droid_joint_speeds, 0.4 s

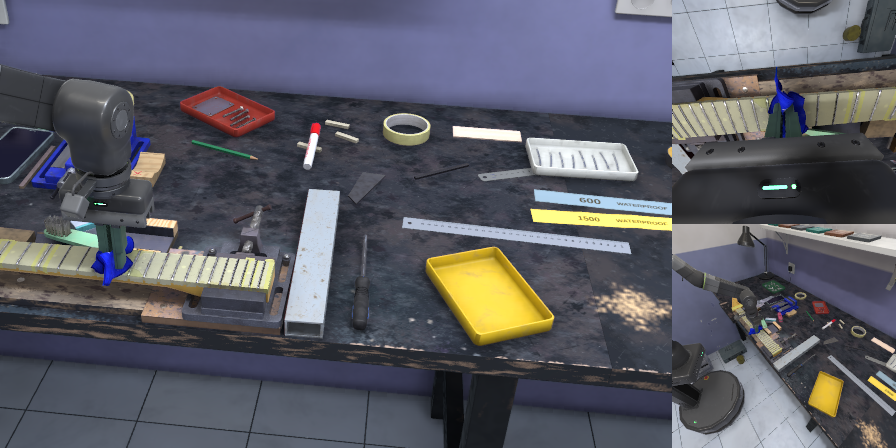R joints -15 38 84 1 57 -13, 564 76 79, 0 2 -100, -46 89 2, 4. Torso joints 466. Camera -53 -660 785, 70 43 -57, 54 -84 4

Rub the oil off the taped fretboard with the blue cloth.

[0.17, 0.05, -0.08, 0.00, 0.04, -0.16, 0.96, 0.000]
